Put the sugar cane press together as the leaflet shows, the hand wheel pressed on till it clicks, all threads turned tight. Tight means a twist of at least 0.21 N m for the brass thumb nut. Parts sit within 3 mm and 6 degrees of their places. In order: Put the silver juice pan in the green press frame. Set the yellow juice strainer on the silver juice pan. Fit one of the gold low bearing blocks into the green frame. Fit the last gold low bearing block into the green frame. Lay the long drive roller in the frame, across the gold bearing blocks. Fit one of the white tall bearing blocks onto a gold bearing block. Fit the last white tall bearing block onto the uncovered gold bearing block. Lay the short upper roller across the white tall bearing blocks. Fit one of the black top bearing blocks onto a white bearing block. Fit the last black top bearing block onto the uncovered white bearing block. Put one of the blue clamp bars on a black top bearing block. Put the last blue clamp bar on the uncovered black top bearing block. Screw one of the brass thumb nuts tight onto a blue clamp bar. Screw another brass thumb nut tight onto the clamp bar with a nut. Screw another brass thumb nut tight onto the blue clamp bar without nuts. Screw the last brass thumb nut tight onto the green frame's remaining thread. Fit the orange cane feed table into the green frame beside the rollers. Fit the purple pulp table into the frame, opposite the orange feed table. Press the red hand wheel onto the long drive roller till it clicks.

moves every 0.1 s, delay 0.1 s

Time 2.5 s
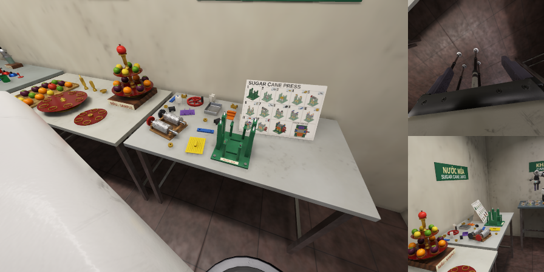C543 R580562243501600500579500439110e548547170 E537542

hold
R500497500
R500490500e500491500
R500482500e500482500
R500477500e500476500
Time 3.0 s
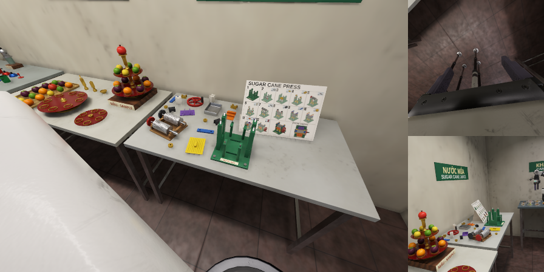C543 R580561243501600500579500439110e548548170 E537542

R500478500e500477500
R500483500e500482499
R500491500e500490499
hold
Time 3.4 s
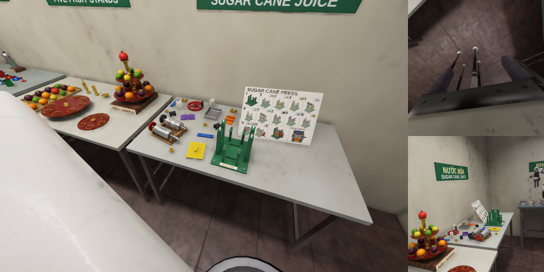C543 R580562243501600500579499439110e548548170 E537542

hold
hold
B503502502
B509505507
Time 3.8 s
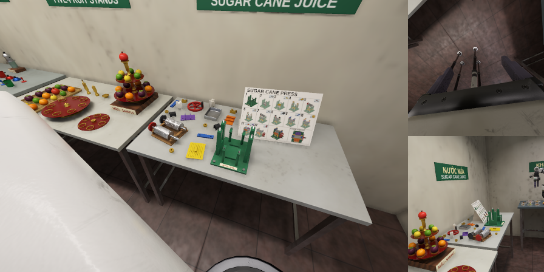C543 R580562243501600500579500439110e548547170 E537542

B517510513
B525515519
B532520524
B539523530
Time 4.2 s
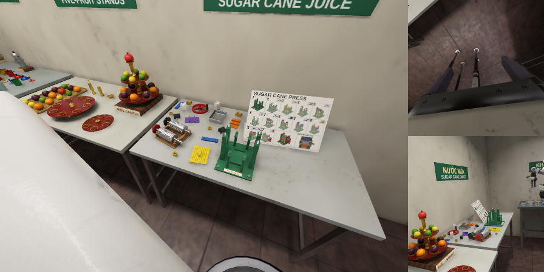C543 R580562243501600501579500439110e548547167 E537542

B544527534
B549530538
B554534541
B558536545
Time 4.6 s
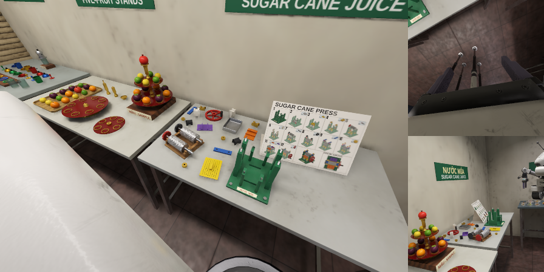C543 R580562243501600500579500439110e547547165 E537542

B560538547
B562539549
B563540549
B564541550
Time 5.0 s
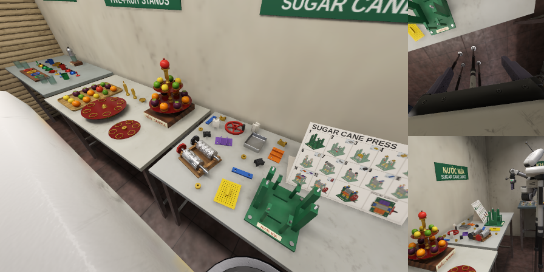C543 R580562243501600500579500439110e547547164 E537542

B563540549
B561539548
B558537546
B555535543
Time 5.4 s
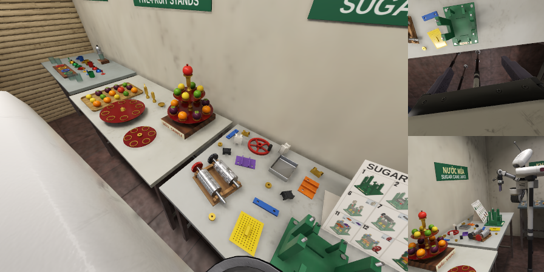C543 R580562243501600500579499439110e547547165 E537542

B552532540
B547529536
B541525532
B535521527
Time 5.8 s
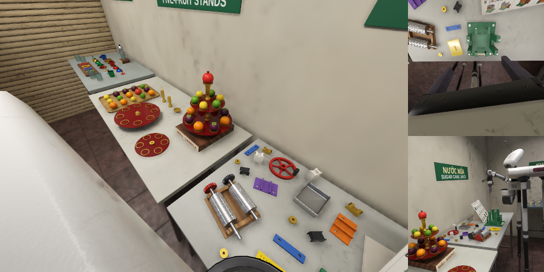C543 R580562243501600500579499439110e548547166 E537542

B529517522
B521513516
B514508511
hold
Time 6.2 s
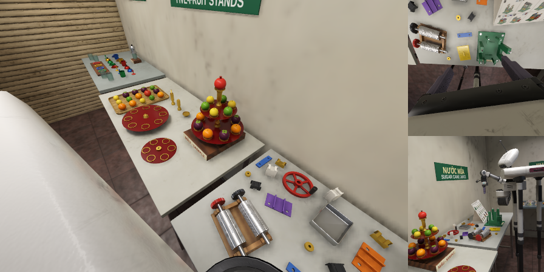C543 R580562243501600500579499439110e548547168 E537542

hold
hold
hold
hold
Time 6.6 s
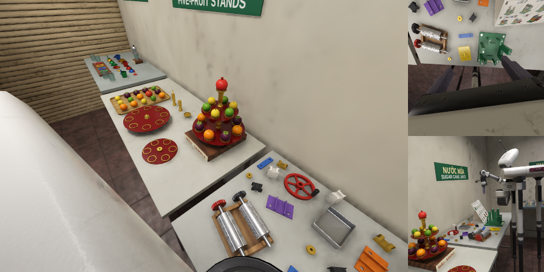C543 R580562243501600500579500439110e548547170 E537542

hold
hold
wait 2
E494501
E476502
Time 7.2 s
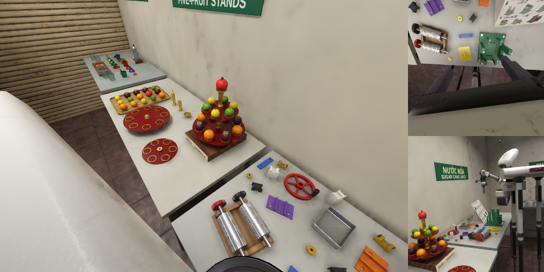C543 R580562243501600500579500439110e548547170 E537542

E446505
E412508
E381511
E358513
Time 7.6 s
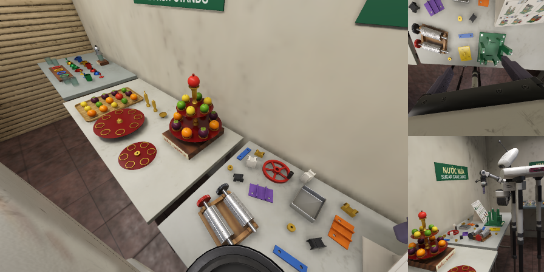C544 R574562263501600501591500458110e560547184 E524543

E345514
E345514
E356513
E379511
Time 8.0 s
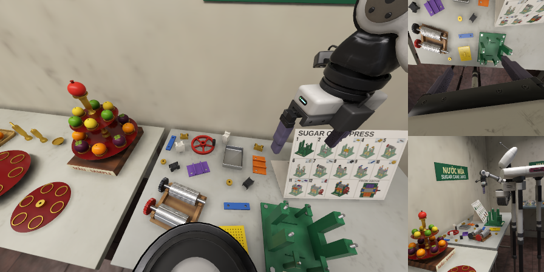C547 R539561304500600501598500519110e573546232 E488547

E410508
E446505
hold
hold
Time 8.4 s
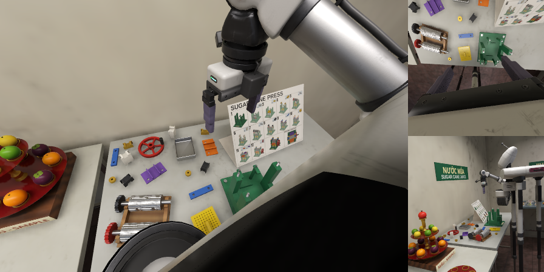C549 R508560316500600501584500554110e567545262 E467549

hold
hold
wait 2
R494509505500501500460e498494498
R488519511500501500460e496488498
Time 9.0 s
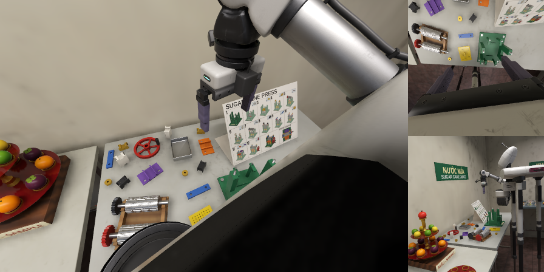C549 R506560317500600501583500555110e566545263 E466549

R480532519500502500460e494491509
R474541526500504500500e493498522
R471548529500505500500
R470549530500506500460
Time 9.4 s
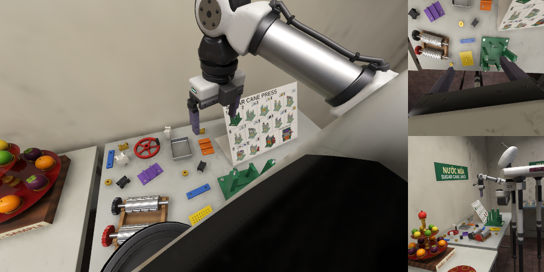C549 R499572324500600500585500552096e564542267 E466549

R470549529501506500460
R470548529501506500460e487517541
R470548529501507500473e485518541
R469549530500507500500e482518541
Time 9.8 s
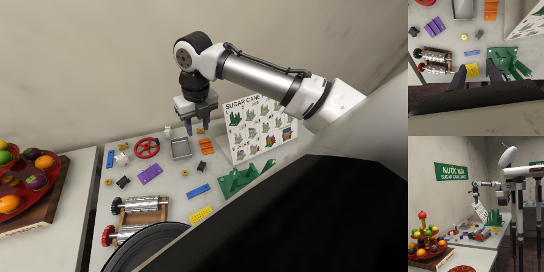C549 R487591336500600500589500545038e560546283 E466549

R469549529500507500500e479516539
R469549530501507500500e477518538
R470548530501507500500e476519536
R470549529501507500500e474522535
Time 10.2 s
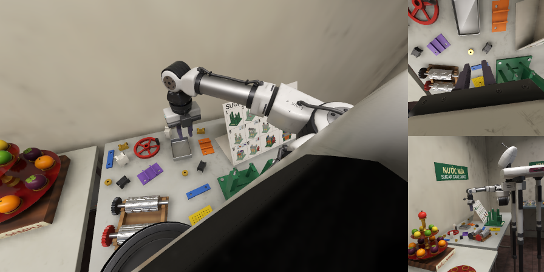C549 R475611348501600500593500536026e551553299 E466549

R470549529501506500500e471525534
R470549529501505500500e469525532
R471547528500505500500
R473543526500504500500
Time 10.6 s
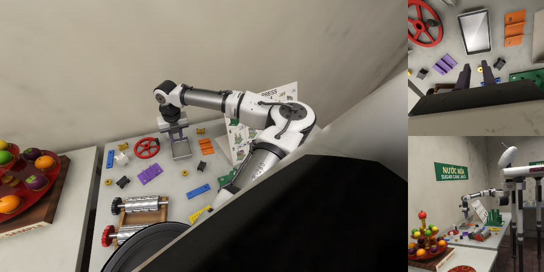C549 R463631360501600500596500528026e540562313 E466549

R479533520501503500500
R487522513
R494510507
hold
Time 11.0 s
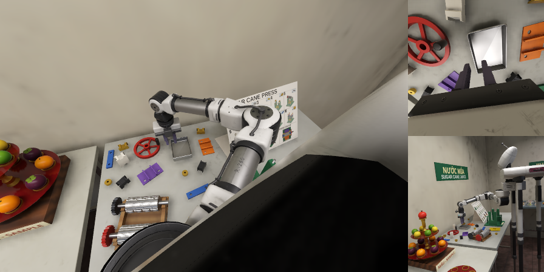C549 R455644368501600500597499524026e530571321 E466549

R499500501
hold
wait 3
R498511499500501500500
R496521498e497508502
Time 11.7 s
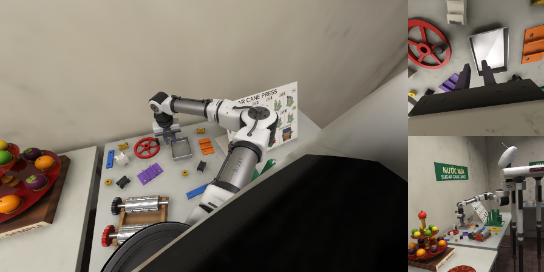C549 R454645369501600500597499524026e530572321 E466549

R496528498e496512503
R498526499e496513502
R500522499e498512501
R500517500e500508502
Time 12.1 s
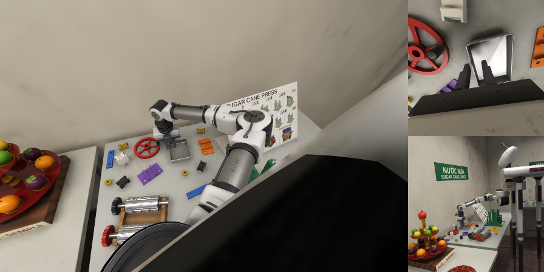C549 R453655368501600500597499523026e528577322 E466549

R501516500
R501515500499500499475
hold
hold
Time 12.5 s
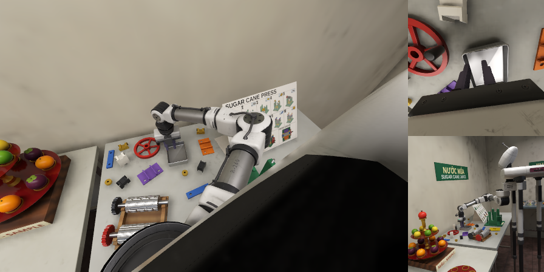C549 R452656369498600501597501523026e528578323 E466549

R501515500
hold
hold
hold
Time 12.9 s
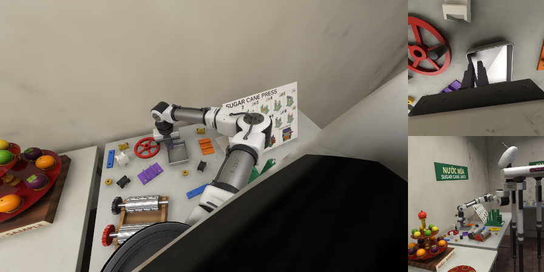C549 R451656369497600500597503523001e528578323 E466549

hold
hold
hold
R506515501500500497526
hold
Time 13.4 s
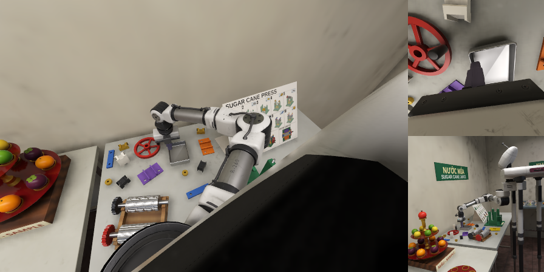C549 R451656369497600500597503523000e528578323 E466549

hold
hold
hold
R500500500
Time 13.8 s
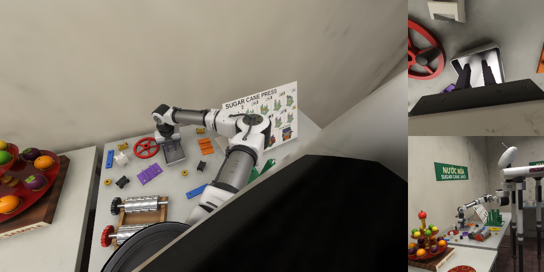C549 R453659368499600500597501523026e529579322 E466549

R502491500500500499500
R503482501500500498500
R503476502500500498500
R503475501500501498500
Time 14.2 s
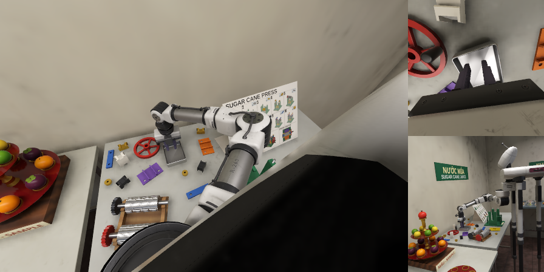C549 R454655368501600500597499523026e528577322 E466549

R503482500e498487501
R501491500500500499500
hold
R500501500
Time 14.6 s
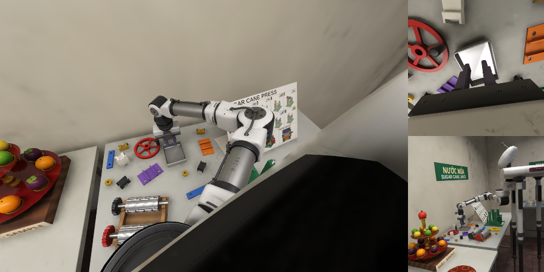C549 R454649368503600500597497523026e528573322 E466549

hold
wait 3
R493496489500497501500
R486492479500493502500
R484491475500492502500
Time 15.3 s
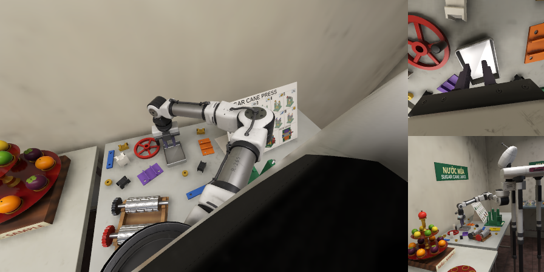C549 R452648366502600500597498525026e528573322 E466549

R487493479499494501500
R492496487499497501500
R496498495
hold
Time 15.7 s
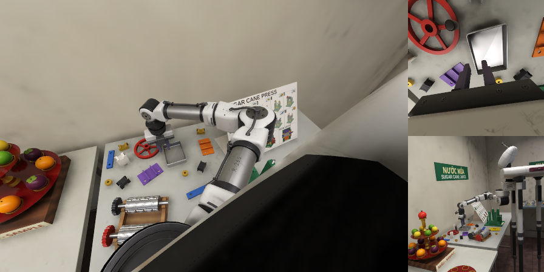C549 R448646359500600500595500532026e529572322 E466549

hold
hold
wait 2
R497510500e496501502
R494520500501499500500
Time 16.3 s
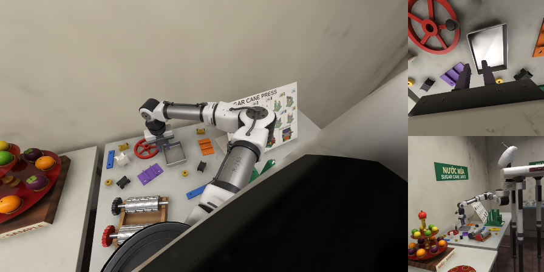C549 R448646359500600500595500532026e529572322 E466549

R493526500
R495525500
R498522500
R500517499
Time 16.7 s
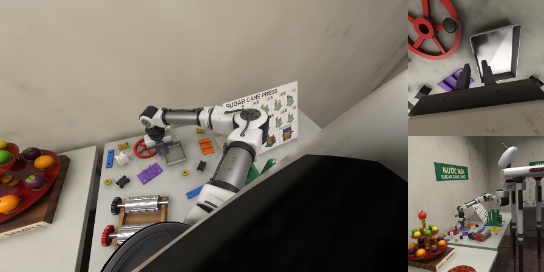C549 R445655359500600500594500533026e526575324 E466549

R500509500
hold
R500500500
R500500500500500500474
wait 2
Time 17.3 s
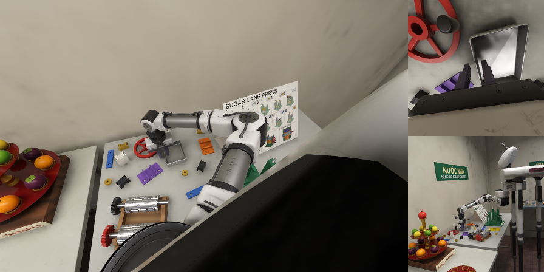C549 R445658359500600500594500533026e526578324 E466549

hold
hold
hold
hold
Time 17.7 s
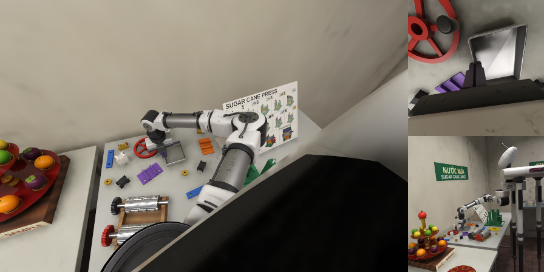C549 R445658359500600500594500533002e526578324 E466549

hold
R500490500
R500478500e502486500
R500461500
R500448501
R500442500e503468496
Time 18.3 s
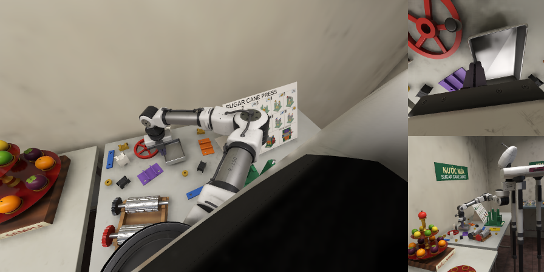C549 R445651359500600501594500533002e527575323 E466549

R500440501e500466496
R500440501e500469495
R500441501e499472495
R500445500e498473495
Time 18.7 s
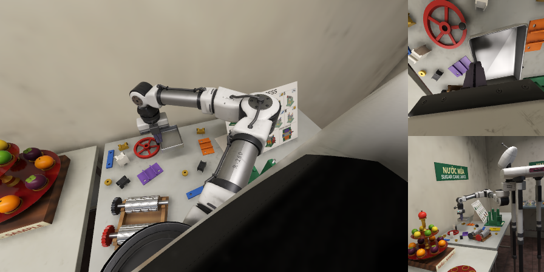C549 R445626359500600501594500533002e528561321 E466549

R499450500e496476496
R500462500e497483497
R500476501e497489498
R500489501
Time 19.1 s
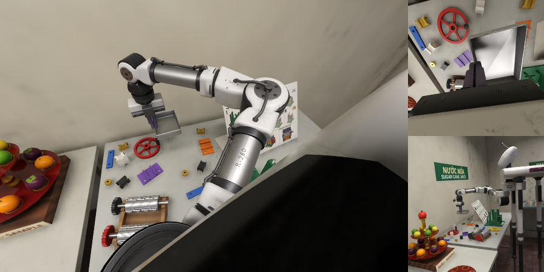C549 R445607359500600500594500533002e527552320 E466549

hold
R500499500
hold
B499500499
B496503493
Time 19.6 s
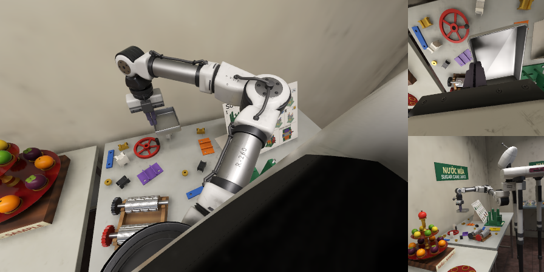C549 R445604359500600500594500533002e527550319 E466549

B491508482
B484515468
B477521455
B471526444
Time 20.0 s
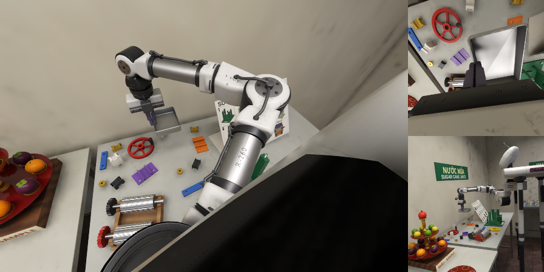C549 R445604359500600500594500533002e525550321 E466549

B467530435
B464534428
B462536424
B461537422
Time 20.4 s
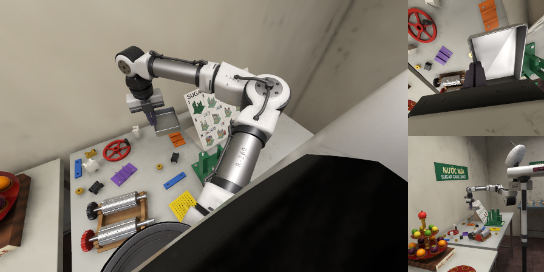C549 R445604359500600500594500533002e523550322 E466549

B462536423
B463535426
B466532432
B470528441
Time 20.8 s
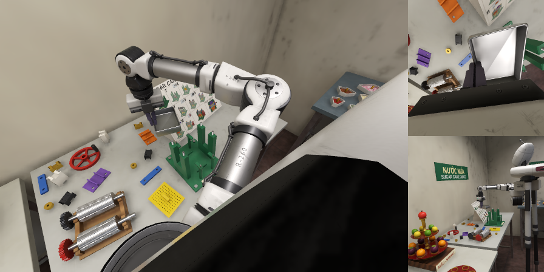C549 R445604359500600500594500533002e524551322 E466549

B476522451
B482516463
B488510476
B494505490
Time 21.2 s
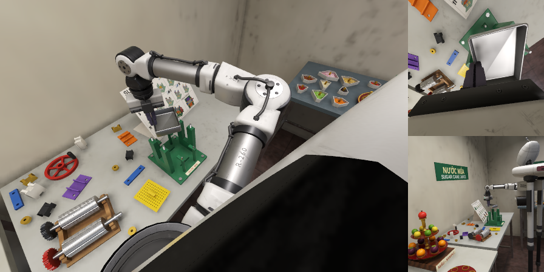C549 R445604359500600501594500533002e526551320 E466549

hold
hold
hold
hold
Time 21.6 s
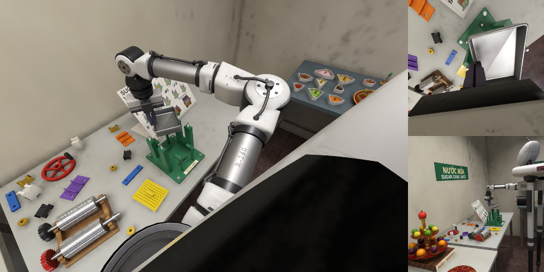C549 R445604359500600500594500533002e527550319 E466549

hold
hold
hold
R502498504500509500500
R504497507500521500500
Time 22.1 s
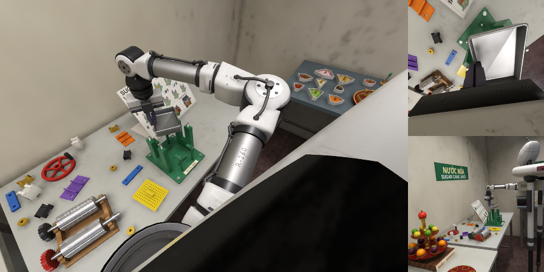C549 R445604359500600500594500533002e527550319 E466549

R506497511500537499500e498491498
R506498512501548499500e497487497
R506500513501551499500e497487497
R506503512501548500500e499491497
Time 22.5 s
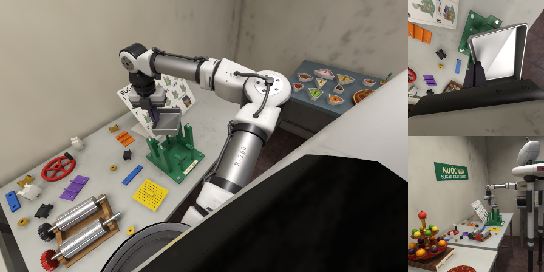C549 R447603363501600500599499487002e526548319 E466549

R506508511500536500500e498496499
R504510507500522499500
R502507504500509499500
R501502501500503500500
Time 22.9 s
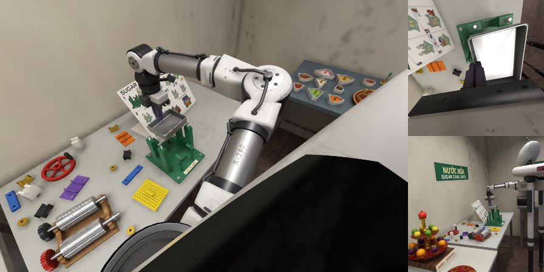C549 R449605367500600500580500440002e525545318 E466549

R500500500
hold
hold
hold
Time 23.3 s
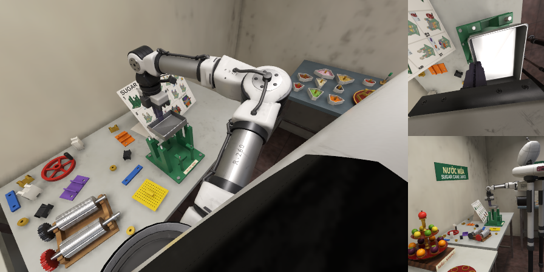C549 R449606367500600500578500438002e525546318 E466549

hold
R500510498499500499500
R499521497498500498500
R499530497
R499534499e499512505
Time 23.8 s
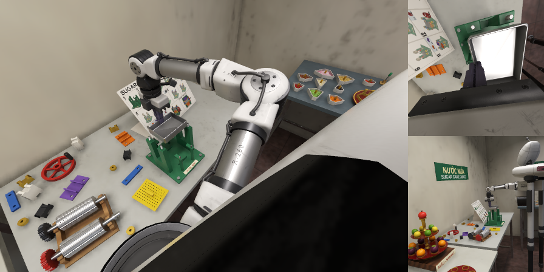C549 R449610367501600498578498437002e525548319 E466549

R500539499
R500544500
R500547500
R500547500e498522506
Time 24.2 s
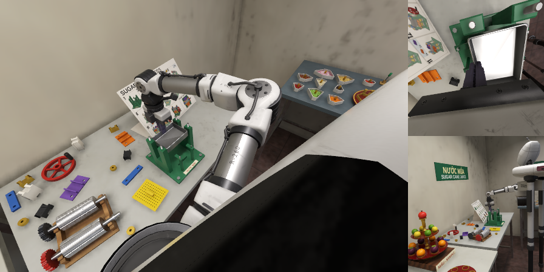C549 R449626367502600498578498438002e525555322 E466549

R500546499e496520506
R500544499e497521505
R500536500e497518504
R500526500
